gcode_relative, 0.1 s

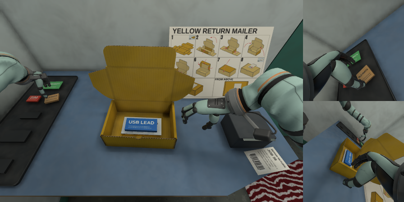R 427 -130 929, 4 13 -99, 34 93 14, 45, tips 12 11 104, 17 68 106, 4 68 105. L 634 449 870, 0 1 -100, -94 -35 0, 59, tips 12 -4 105, 18 -74 105, 3 -75 105. Base. Head 0 35. Camera 196 1 1284, 67 0 -74, 0 -100 0

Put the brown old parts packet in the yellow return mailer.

T1 G91 G1 X0.0 Y0.0 Z0.0 A0.0 B0.0 C0.0 S44.6
T2 G91 G1 X0.0 Y-0.6 Z-7.9 A0.0 B0.0 C0.0 S59.2
